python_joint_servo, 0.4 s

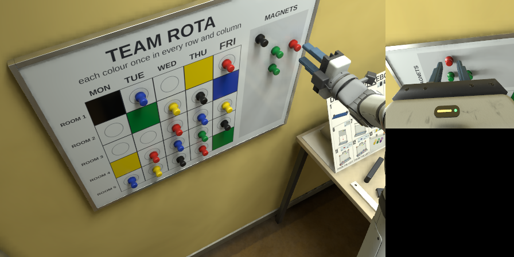R joints 25 21 112 -56 -58 -52, 701 -128 1283, 94 33 -1, -1 1 -100, 35. Torso joints 576. Camera 19 246 1880, 63 -5 -78, -13 -99 -4
arm.servo_j([0.438, 0.361, 1.951, -0.972, -1.010, -0.904])
arm.gripper.move(0.035)
torso.move(0.576)

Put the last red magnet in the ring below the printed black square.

arm.servo_j([0.407, 0.381, 1.909, -0.955, -0.978, -0.898])
